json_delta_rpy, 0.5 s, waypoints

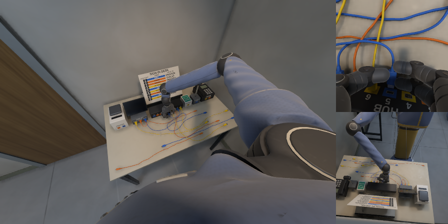R 735 -300 28, 7 -15 -99, -4 99 -16, 6, tips 0 -15 159, 15 11 161, -15 16 161. Base. Camera 128 -36 937, 56 -23 -79, -38 -92 0

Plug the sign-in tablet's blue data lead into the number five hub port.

{"arm": {"position": {"x": 12.0, "y": 0.4, "z": 0.2}, "grip": 0.00, "thumb": {"thumb_x": 0.0, "thumb_y": 17.0, "thumb_z": -11.0}, "index": {"index_x": 0.0, "index_y": -13.0, "index_z": -8.1}, "middle": {"middle_x": 0.0, "middle_y": -15.1, "middle_z": -8.1}}}
